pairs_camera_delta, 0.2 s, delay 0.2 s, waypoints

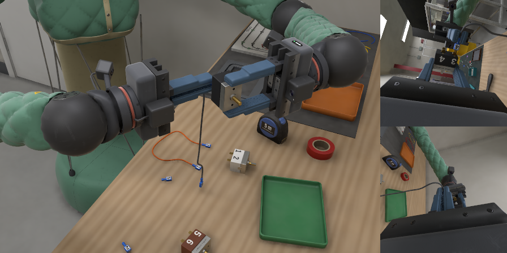R 23 -68 623, 87 -31 39, 1 -77 -64, 4. L 63 -45 572, -87 30 -38, 0 78 63, 44. Camera 643, 0 -77 -63

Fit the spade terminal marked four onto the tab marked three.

R: position x=+4 y=+4 z=-5 grip=-4 | L: position x=+1 y=+0 z=+1 grip=-10
